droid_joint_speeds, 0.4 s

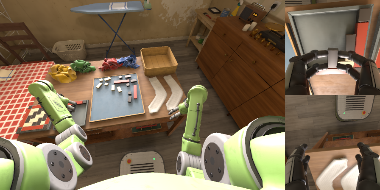R joints 18 -39 64 89 65 -154 -42, 359 -284 71, 0 0 -100, 0 100 0, 126, tips 18 -74 147, 18 74 147, -18 74 147, -18 -74 147. L joints 37 17 22 72 122 146 -6, 467 482 51, 0 -1 -100, 1 100 -1, 21, tips 18 19 130, 18 -18 130, -18 -18 130, -18 18 130. Torso joints 688. Base. Camera 103 -4 741, 55 -4 -84, -8 -100 0

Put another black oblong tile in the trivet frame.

[0.00, 0.00, 0.00, 0.00, 0.00, 0.00, 0.00, 0.00, 0.000, 0.000, 0.000, 0.000, 0.000, 0.000, 0.000, 0.000, 0.000, 0.000, 0.000, 0.000, 0.09, 0.10, -0.09, -0.06, 0.07, -0.09, 0.16, 0.95, 0.000, 0.000, 0.000, 0.000, 0.000, 0.000, 0.000, 0.000, 0.000, 0.000, 0.000, 0.000, 0.000, 0.000, 0.000, 0.000]
